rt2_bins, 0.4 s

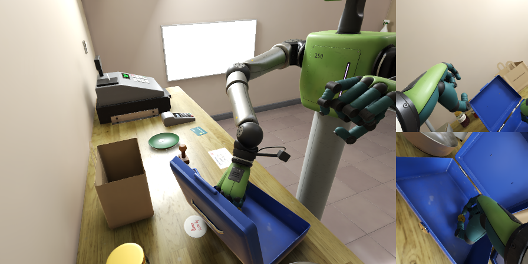R 659 139 8, 2 0 -100, 89 46 2, 10, tips 18 29 107, 18 64 108, 6 45 63, -10 42 56, -22 41 51. L 611 300 334, 68 -35 -64, -57 30 -76, 24, tips 17 -20 106, 16 -74 108, 6 -44 74, -10 -40 66, -22 -39 60. Camera 959 479 513, -43 -77 -48, -86 51 -5

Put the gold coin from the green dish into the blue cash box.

0 128 128 123 128 128 128 255 128 128 128 128 128 128 128 128 128 128 128 128 128 128 128 128 128 128 128 128 128 191 128 128 128 128 128 128 128 128 128 128 128 128 128 128 128
